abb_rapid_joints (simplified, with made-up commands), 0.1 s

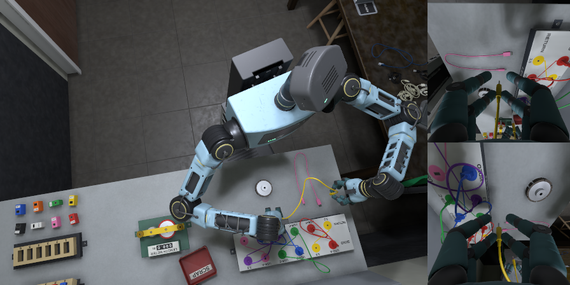R joints 35 47 -33 128 73 -97 -106, 399 -134 172, 10 35 -93, -97 26 0, 23, tips 19 -20 131, 19 20 131, -19 11 131, -19 -10 130. L joints 62 51 -60 116 -91 93 46, 408 135 174, -7 -26 -96, 97 -26 0, 23, tips 19 20 131, 19 -19 131, -19 -11 131, -19 11 130. Torso joints 728. Base. Camera 252 -341 1209, -22 11 -97, 42 91 0
T_ROB_R: MoveAbsJ [35.0,47.3,-33.2,127.9,73.4,-96.9,-106.2], v10, fine, tool0;
T_ROB_R: g_MoveTo 23.3;
T_ROB_R: Set_thumb [18.5,-20.0,131.4];
T_ROB_R: Set_index [18.6,19.5,131.4];
T_ROB_R: Set_middle [-18.6,10.9,130.5];
T_ROB_R: Set_ring [-18.6,-10.2,130.3];
T_ROB_L: MoveAbsJ [61.9,51.1,-59.9,116.5,-91.3,92.7,46.1], v10, fine, tool0;
T_ROB_L: g_MoveTo 22.9;
T_ROB_L: Set_thumb [18.6,19.8,131.0];
T_ROB_L: Set_index [18.6,-19.3,131.1];
T_ROB_L: Set_middle [-18.6,-10.8,130.7];
T_ROB_L: Set_ring [-18.6,10.8,129.8];
Set_torso [728.2];
Set_base [0.0,0.0,0.0];

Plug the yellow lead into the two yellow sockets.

T_ROB_R: MoveAbsJ [36.6,45.2,-34.0,125.0,73.0,-96.6,-106.6], v150, fine, tool0;
T_ROB_R: g_MoveTo 23.1;
T_ROB_R: Set_index [18.6,19.2,131.4];
T_ROB_R: Set_middle [-18.6,-4.3,123.2];
T_ROB_R: Set_ring [-18.6,6.0,122.9];
T_ROB_L: MoveAbsJ [62.1,50.2,-60.2,113.8,-91.6,92.8,43.8], v150, fine, tool0;
T_ROB_L: g_MoveTo 23.1;
T_ROB_L: Set_thumb [18.6,20.1,131.0];
T_ROB_L: Set_index [18.6,-19.4,131.1];
T_ROB_L: Set_middle [-18.6,5.4,123.5];
T_ROB_L: Set_ring [-18.6,-5.4,121.6];
